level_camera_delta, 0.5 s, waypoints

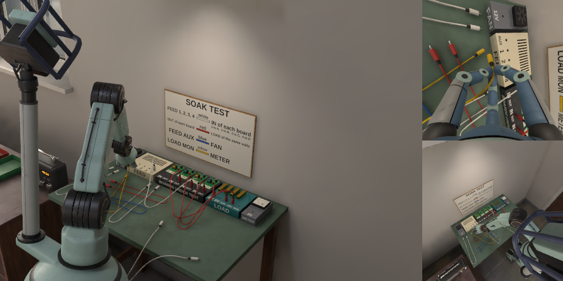R -341 1023 1780, 1 77 64, 94 -23 26, 2, tips 0 -7 146, 11 5 148, -7 4 146. Base. Camera 1131, 1 45 89, 100 -3 0

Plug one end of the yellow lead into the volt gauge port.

R492455478486493504498t500501500i495498498m502499499 B500500500
